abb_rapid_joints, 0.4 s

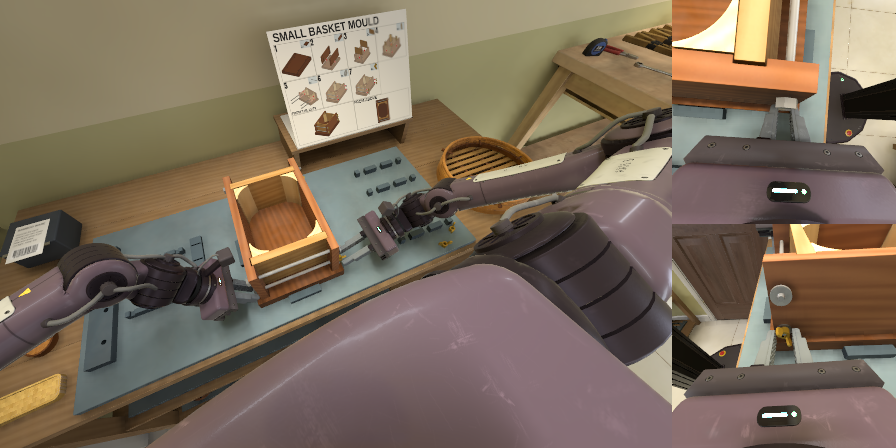R joints 19 90 -67 112 -11 42 -148, 336 -225 71, 17 90 -41, 98 -17 4, 23. L joints 73 41 -94 111 -55 0 -126, 381 6 70, -9 -49 -87, -98 19 0, 16. Torso joints 740. Base. Head -35 56. Camera 113 -42 639, 46 -32 -83, -57 -82 0
T_ROB_R: MoveAbsJ [18.7,89.7,-67.5,111.6,-11.1,42.3,-148.4], vmax, fine, tool0;
T_ROB_R: g_MoveTo 22.8;
T_ROB_L: MoveAbsJ [73.4,40.9,-94.5,110.8,-54.7,-0.3,-126.1], vmax, fine, tool0;
T_ROB_L: g_MoveTo 16.1;
Set_torso [739.7];
Set_base [0.0,0.0,0.0];
Set_head [-34.8,55.9];

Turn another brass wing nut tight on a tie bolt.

T_ROB_R: MoveAbsJ [18.3,89.2,-66.9,111.1,-11.7,42.2,-125.7], vmax, fine, tool0;
T_ROB_L: MoveAbsJ [73.3,40.9,-94.5,110.7,-54.6,-0.2,-126.2], vmax, fine, tool0;
T_ROB_L: g_MoveTo 0.0;
Set_head [-34.7,55.9];
